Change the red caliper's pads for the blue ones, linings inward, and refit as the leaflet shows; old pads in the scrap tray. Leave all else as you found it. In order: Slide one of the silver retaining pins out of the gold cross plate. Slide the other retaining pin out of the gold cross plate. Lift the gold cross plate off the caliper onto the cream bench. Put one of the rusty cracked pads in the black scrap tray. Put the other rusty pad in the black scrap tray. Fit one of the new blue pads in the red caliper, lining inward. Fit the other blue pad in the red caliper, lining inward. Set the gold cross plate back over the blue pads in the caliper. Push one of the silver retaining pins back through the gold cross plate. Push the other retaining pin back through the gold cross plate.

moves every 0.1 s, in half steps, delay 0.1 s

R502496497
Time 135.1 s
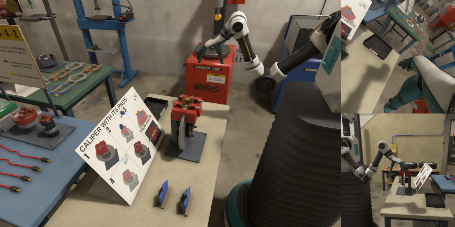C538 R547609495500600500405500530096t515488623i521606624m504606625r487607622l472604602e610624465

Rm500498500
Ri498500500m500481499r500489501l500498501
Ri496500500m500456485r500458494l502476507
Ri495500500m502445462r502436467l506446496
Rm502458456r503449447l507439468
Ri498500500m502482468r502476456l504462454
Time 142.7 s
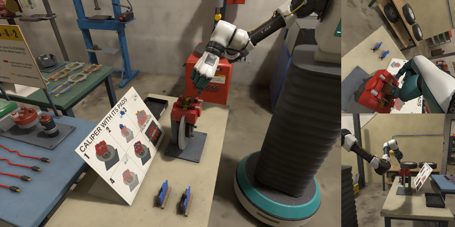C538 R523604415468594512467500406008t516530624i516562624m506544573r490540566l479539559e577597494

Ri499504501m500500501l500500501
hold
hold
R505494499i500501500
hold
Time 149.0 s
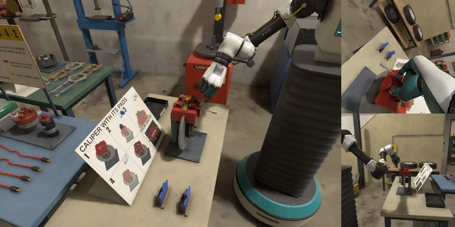C538 R529615420468594513466502406010t515529624i515565626m507543574r490540566l479539559e580596506

R493528512505500499500
R499530502
R503520499
hold
hold
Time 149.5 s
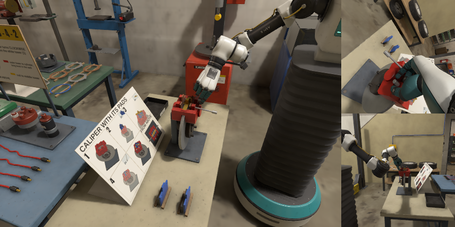C538 R527621423469594516467505406010t515529624i515565626m507543574r490540566l479539559e581598507

R501496498
hold
hold
Rt500505500i501494500
hold
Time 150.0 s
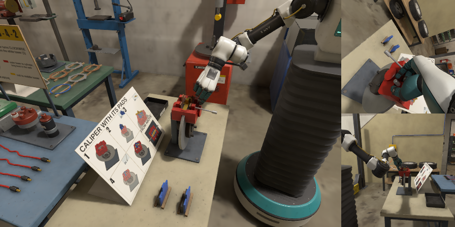C538 R527621423469594516467505406009t515530624i515564626m507543574r490540566l479539559e581598507

Ri501494500
Rt500504500i500494500
Rt500504500i500499499
Rt500504500
Rt500501500i501495499
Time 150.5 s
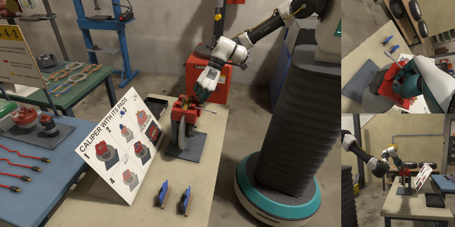C538 R527621423469594516467505406001t515535625i516559626m507543574r490540566l479539559e581598507

Rt500505498i501490498m500500499r500500499l500500499
Rt501506497i502488497m500500497r500500497l500500497
hold
Rm500500497r500500497
Rt500507498i501490497m500500497r500500497l501501498
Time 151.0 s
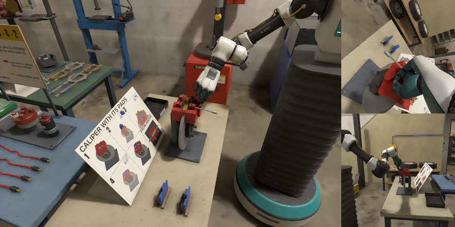C538 R527621423469594516467505406000t515536624i516557626m507543571r490540563l478539556e581598507

R510496499m500500497l501501498
R520496493m500500497r500500497l501501498
R537496489m500500497r500501497l500500498
R552498482
R562498480t502507498m500501498l500501498
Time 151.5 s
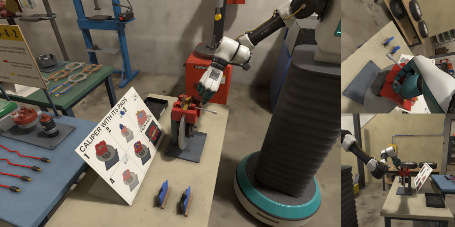C538 R532621421469594516467505406000t515535624i516557626m507543567r490541559l478540553e584602504

R560498479
R552498482i501492497m500501498r500501499
R539500484
R528500488
hold
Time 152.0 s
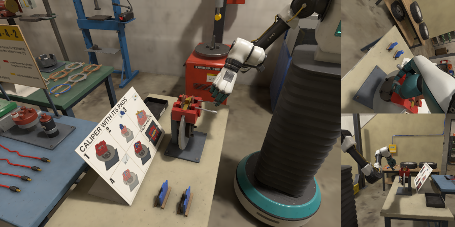C538 R543622417469594516467505406001t515535624i516556626m507545564r490542557l478541552e594613495

hold
hold
Rt500506499i501494499
Rt500502500i500498500
Rt500499500i500501500
Rt501497499i500503499
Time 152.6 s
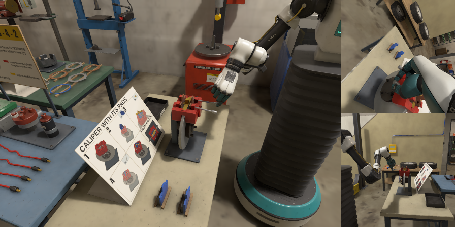C538 R543622417469594516467505406002t515534625i516557626m507545564r490542557l478541552e595613494

Rt500495499i499505499
Rt500490500i499512499m500501503r500499504l500500502
Rt499494500i499509500m500501504l500500503
Rm499499507l501498505
R503494499r500500502l500499503
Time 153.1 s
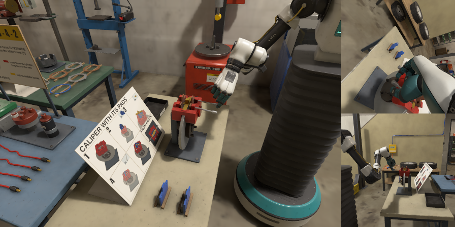C538 R543622417469594516467505406016t515526624i515568625m507545568r490541561l478541555e595613494

R503482499m500500503r500500502
R501466498m500500502r500500502l500500502
R492458498i500499500m500500502r500500502
R478460499497500501500m500499503r500500502
R454462499m500500502r500500502l500500501
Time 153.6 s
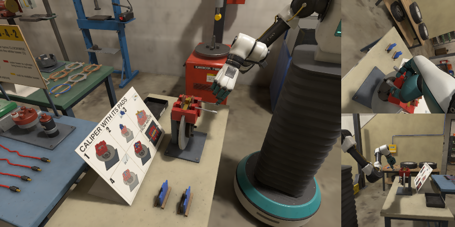C538 R543616417469594516467505406015t515526624i515568625m506544573r490541564l478540558e592611494

R430466501495500501500l500499501
R411466502495500501500
R402468506494500503500
R405474512495500501500
R416486518
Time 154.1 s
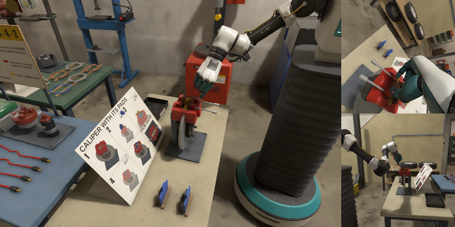C538 R522609418468594512466501406015t515526624i515568625m506544574r490541565l478539559e576595500

R438504520l501500500
R460518514
R482534508
R495540501
R503540499
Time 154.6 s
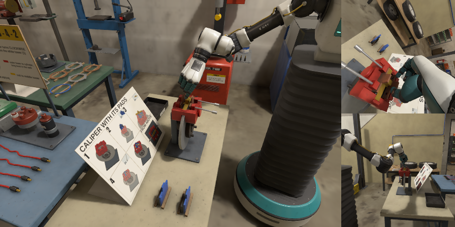C538 R512614421469594511467500406015t515526624i515568625m506544574r490541565l479539559e575592502

R503534499r500499501
R503522499
hold
hold
hold
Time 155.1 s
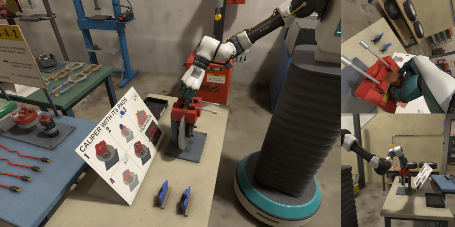C538 R512619421468594512466500406015t515526624i515568625m506544574r490540566l479539559e577595502

Rt500503500i500495500
hold
Rt500503501i500495500
Rt500503501i500495500
Rt500503500i500495500
Rt500505500i501495500
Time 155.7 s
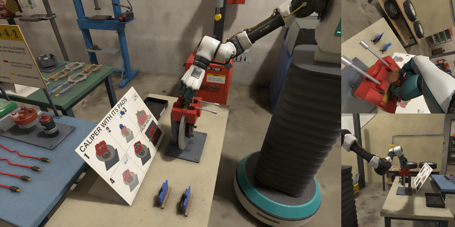C538 R512619421468594511466500406007t515530625i515561626m506544574r490540566l479539559e577595502

Rt500505500i501495500
Rt500505500i500499500
Rt500502499i500497499
Rt501506498i501492497m500500498r500501498l500500499
Rt501508497i502489496m500500497r500500497l500500497
Ri502490497m500500497r500500497
Rt501509497m500500497r500500497
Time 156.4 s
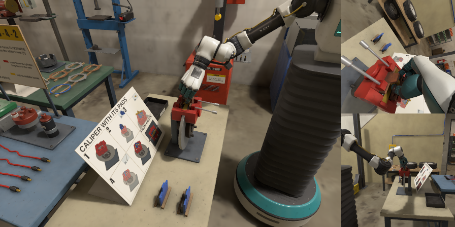C538 R512619421468594511466500406003t515533624i516558625m506544572r490540564l479539558e577595502

Rm500500497r500500497l501501498
Rm500500497r500500497l501501498
Rm500500497r500500497l501501498
Rt500508498m500500497r500500497l500500498
R503494499
R503480499m500500497r500501497l500500498
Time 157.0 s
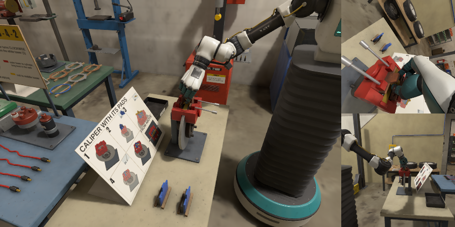C538 R512619421468594511466500406003t515533624i516558626m506544566r491540559l479540553e577595502

R503462499
R503448499
R503444499t501509498m500501498r499501499l500501499
R503440499
R503438502
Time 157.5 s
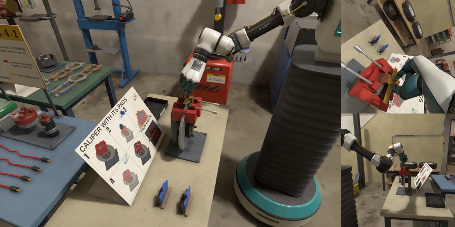C538 R512609421468594512466500406003t515533624i516557626m507545563r490541557l479541551e573590502

R510444503505496499500r500502499l500501499
R520458509512488495500
R542470519524470491500
R560482532535456483500
R570494543541442477500
